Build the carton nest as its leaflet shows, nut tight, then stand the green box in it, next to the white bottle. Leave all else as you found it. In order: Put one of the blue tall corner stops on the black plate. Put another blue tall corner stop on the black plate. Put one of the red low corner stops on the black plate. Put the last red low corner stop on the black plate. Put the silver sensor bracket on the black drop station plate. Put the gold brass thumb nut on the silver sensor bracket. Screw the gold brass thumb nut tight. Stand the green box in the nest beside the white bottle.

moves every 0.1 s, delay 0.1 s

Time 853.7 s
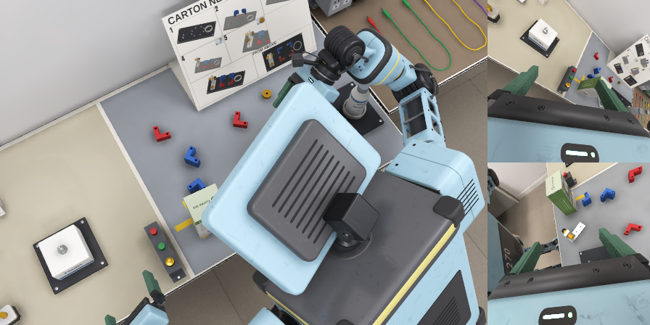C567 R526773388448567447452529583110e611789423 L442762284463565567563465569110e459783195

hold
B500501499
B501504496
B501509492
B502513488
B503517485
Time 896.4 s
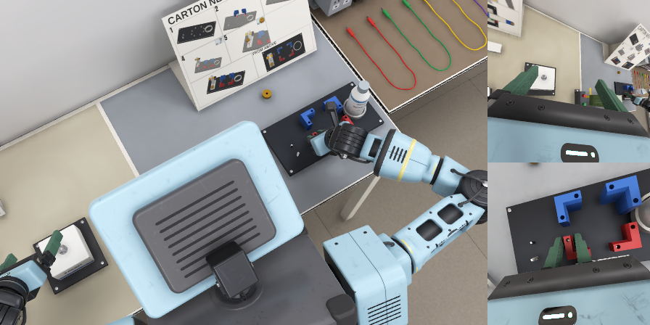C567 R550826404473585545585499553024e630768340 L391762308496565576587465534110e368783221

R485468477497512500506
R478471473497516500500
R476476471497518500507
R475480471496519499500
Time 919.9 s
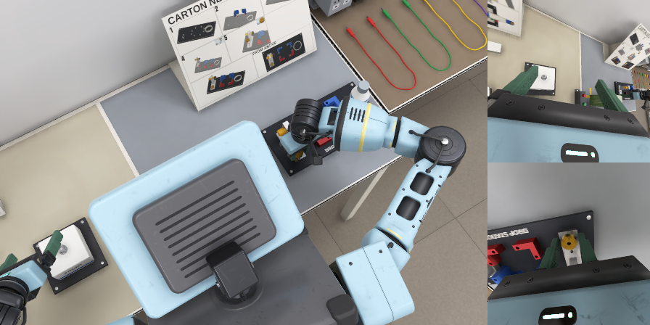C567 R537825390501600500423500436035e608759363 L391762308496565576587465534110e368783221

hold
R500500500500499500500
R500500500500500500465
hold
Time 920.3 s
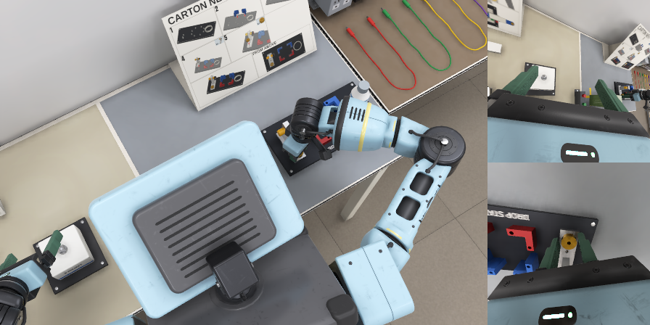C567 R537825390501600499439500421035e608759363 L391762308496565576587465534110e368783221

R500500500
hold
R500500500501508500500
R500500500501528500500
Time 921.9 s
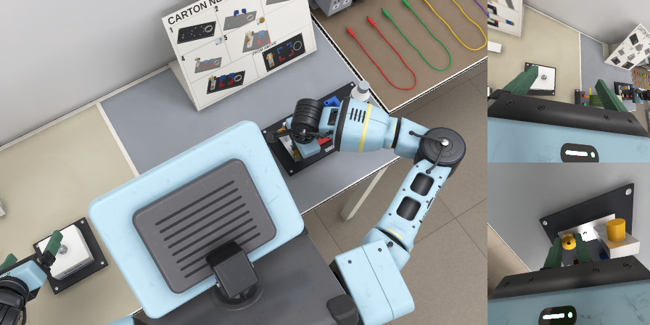C567 R537825390500600499458501591025e608760363 L391762308496565576587465534110e368783221

R500500500500553500500
R500500500500553500500
R500500500500552499500
R500500500500552500500e500499500
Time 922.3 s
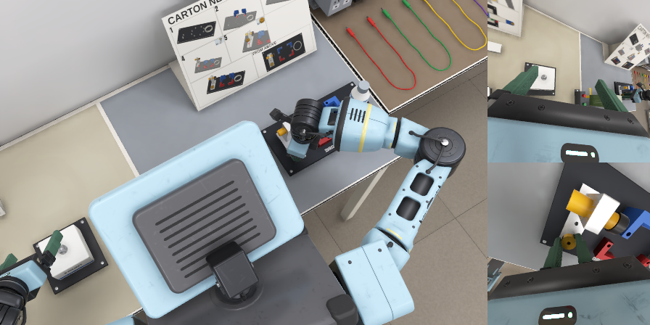C567 R537825390501600500544500590025e608760363 L391762308496565576587465534110e368783221

R500500500500553500500
R500500500500553499500
R500500500500553500500e500499500
R500500500500552500500
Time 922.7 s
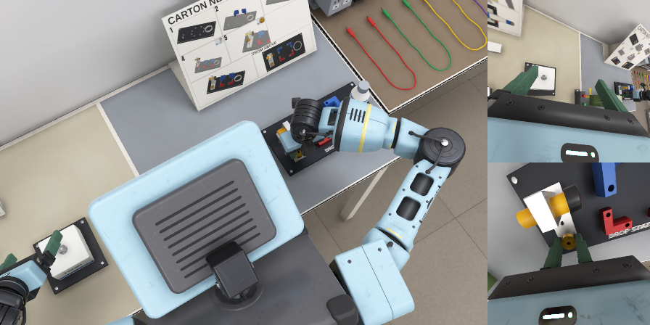C567 R537825390501600500591500541025e608761363 L391762308496565576587465534110e368783221

R500500500500552499500
R500500500500553500500
R500500500500553500500e500500500
R500500500500553500500
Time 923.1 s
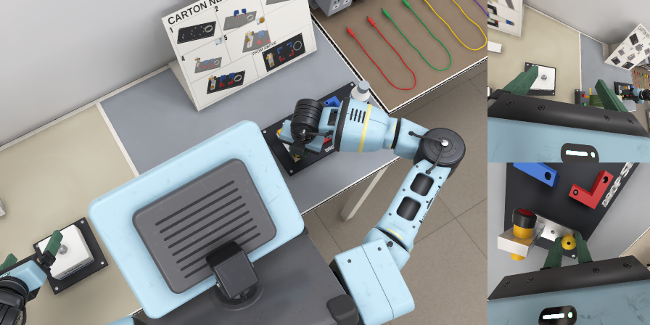C567 R537825390501600500594499465025e608761362 L391762308496565576587465534110e368783221

R500500500500553500500
R500500500499552500500e498500501
R500500500499544500500
R500500500500525500500
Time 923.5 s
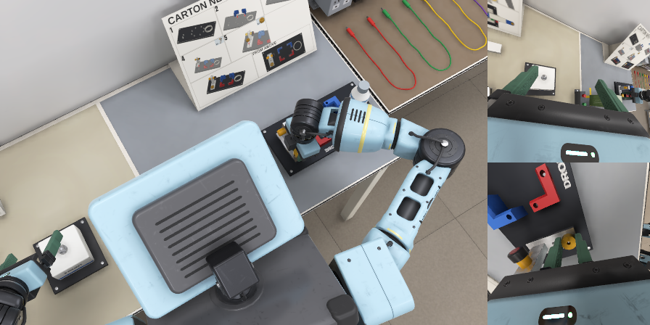C567 R537825390501600500541499409025e608761363 L391762308496565576587465534110e368783221

hold
hold
R500500500500500500510
hold
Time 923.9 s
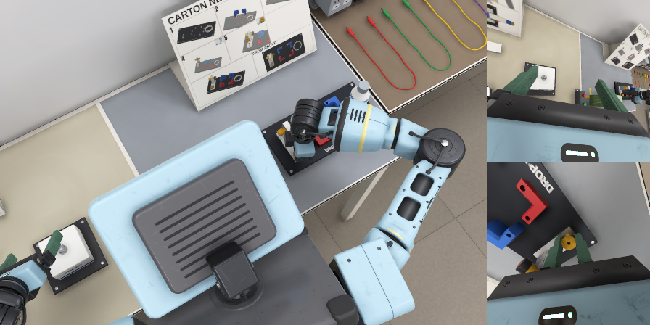C567 R537826390500600500510499401025e608761362 L391762308496565576587465534110e368783221

hold
hold
R500500500500498500500
R500500500500482500500
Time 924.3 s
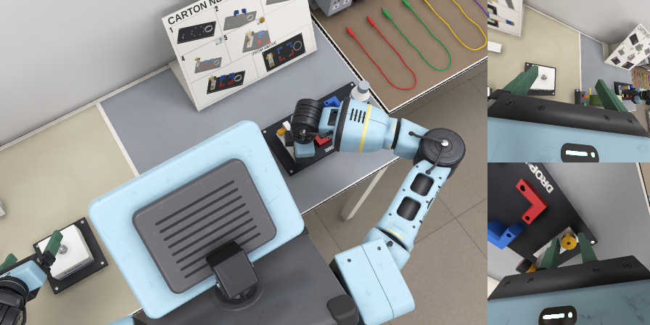C567 R537826390500600500510499401035e608761362 L391762308496565576587465534110e368783221

R500500500499462500500e499498501
R500500500499451500500
R500500500500448500500
R500501500501447500500e500498500
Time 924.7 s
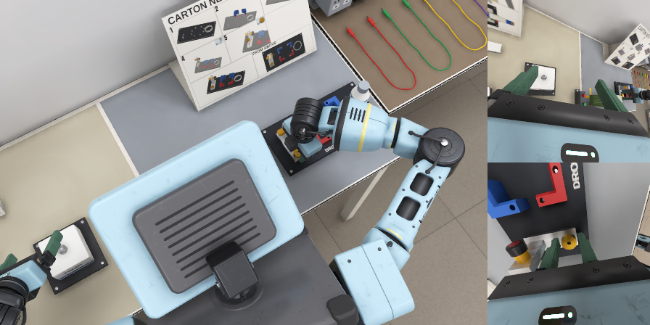C567 R537825390501600499554499416035e608761363 L391762308496565576587465534110e368783221

R500500500500447500500
R500500500500448500500
R500500500500448500500
R500500500500447500500e500499500
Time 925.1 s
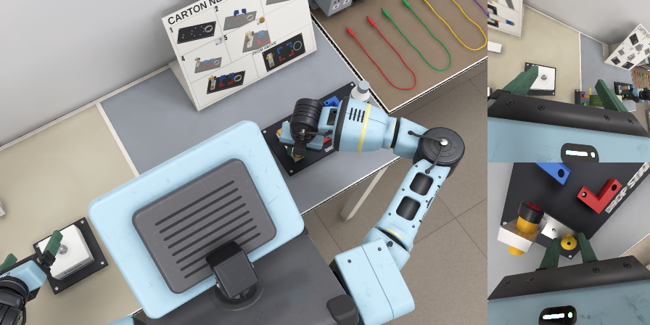C567 R537826390501600499599499489035e608761363 L391762308496565576587465534110e368783221

R500500500500448501500
R500500500500448501500
R500500500500448500500e500499500
R500500500500447500500
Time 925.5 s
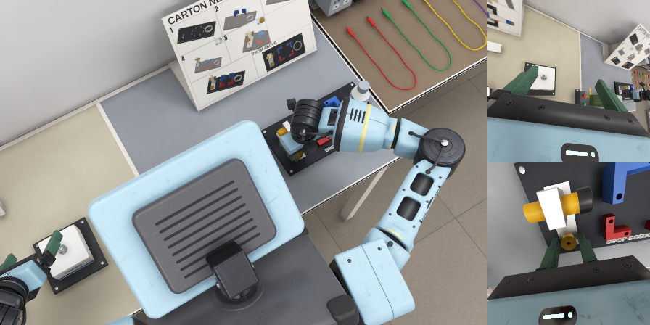C567 R537826390501600499584500554035e608761363 L391762308496565576587465534110e368783221

R500500500500447500500
R500500500500448500500e501496500
R500500500500448500500
R500500500500448500500
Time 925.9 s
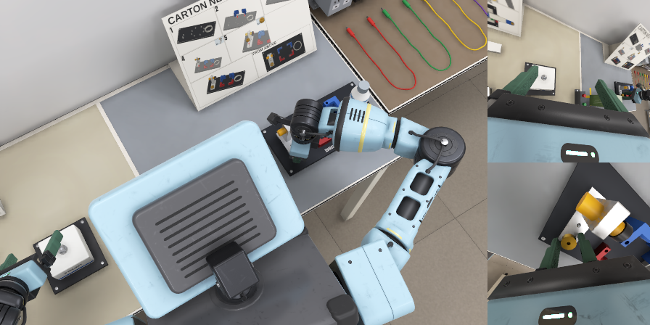C567 R537826390501600500511500599035e608760363 L391762308496565576587465534110e368783221

R500500500499448500500
R500500500499447500500
R500500500500447500500e500497500
R500500500500448501500
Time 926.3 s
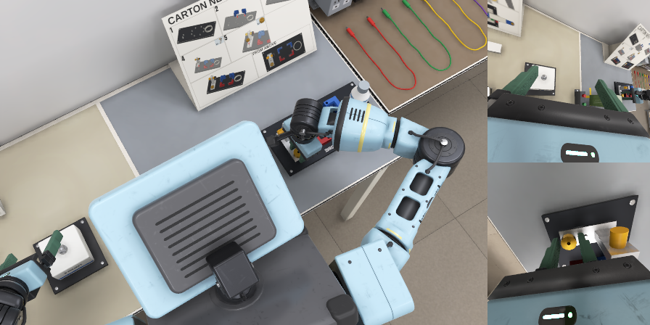C567 R537826390501600499437501578035e608760363 L391762308496565576587465534110e368783221

R500500500500448501500
R500500500500448500500
R500500500500447500500e498499501
R500500500500447500500
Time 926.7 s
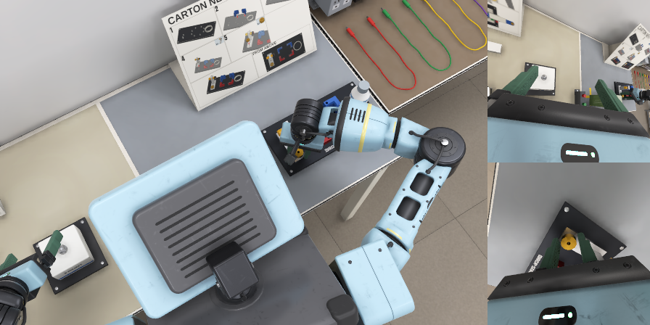C567 R537826390500600499402500521035e608760363 L391762308496565576587465534110e368783221

R500500500500448500500
R501500500500448500500e500498500
R500500500500449500500
R500500500500465500500
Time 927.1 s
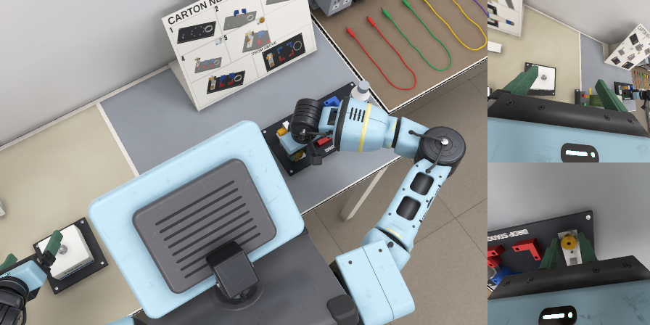C567 R537826390501600499422500438035e608759363 L391762308496565576587465534110e368783221

R500500500500486500500
hold
R500500500500500500465
hold
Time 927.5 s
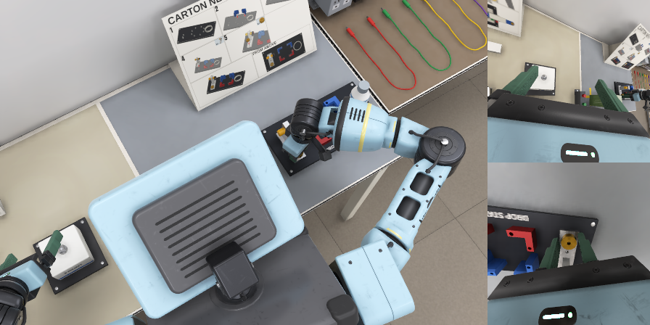C567 R537826390501600499437500422035e608759363 L391762308496565576587465534110e368783221

hold
hold
R500500500500502500500
R500500500500518500500
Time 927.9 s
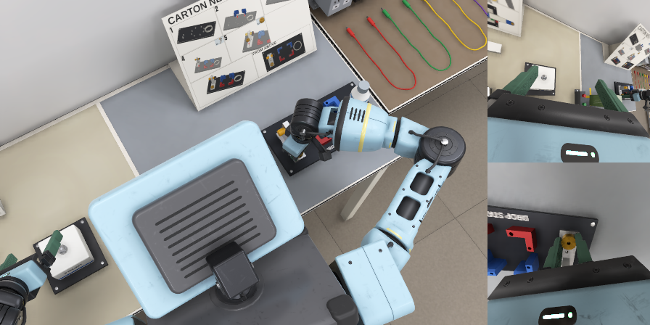C567 R537826390501600499437500422025e608759363 L391762308496565576587465534110e368783221

R500500500500538500500
R500500500500550500500e500498500
R500500500500552500500
R500500500500552500500
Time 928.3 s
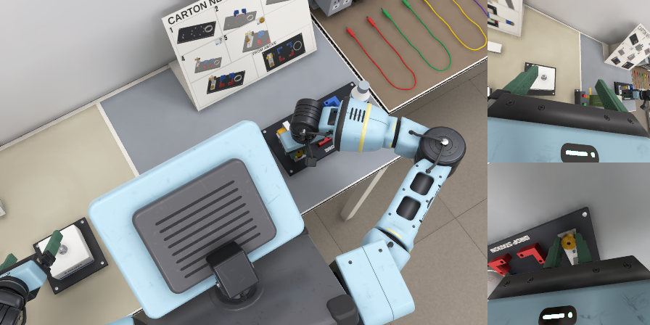C567 R537826390500600499409500460025e608759363 L391762308496565576587465534110e368783221

R500500500500552500500
R500500500500552500500e500499500
R500500500500553500500
R500500500500553499500
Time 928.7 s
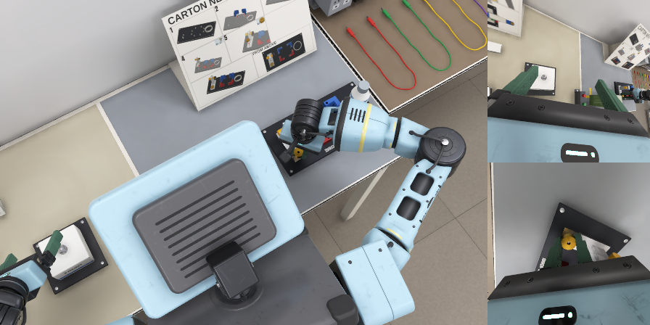C567 R537826390500600499407500535025e608760363 L391762308496565576587465534110e368783221

R500500500500553500500
R500500500500552500500e498497501
R500500500500552499500
R500500500500552500500
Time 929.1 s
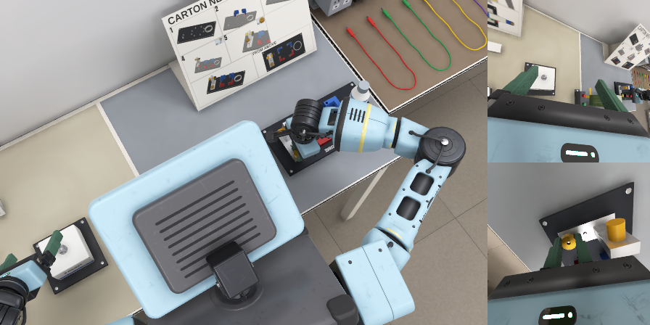C567 R537826390500600500468500595025e608760363 L391762308496565576587465534110e368783221

R500500500500552500500
R500500500500553500500
R500500500500553500500e498499501
R500500500500553500500
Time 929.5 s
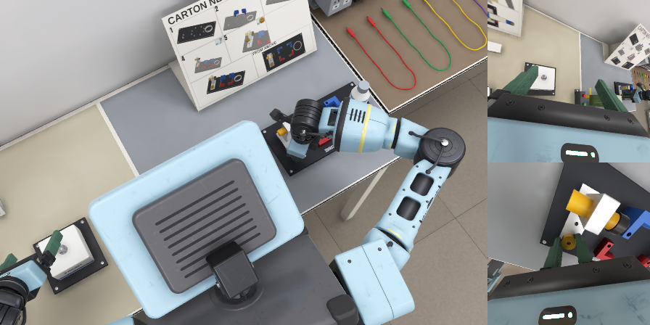C567 R537826390501600500545500589025e608761363 L391762308496565576587465534110e368783221

R500501500500552500500
R500501500500552500500
R500501500500552500500e498499501
R500501500500553500500
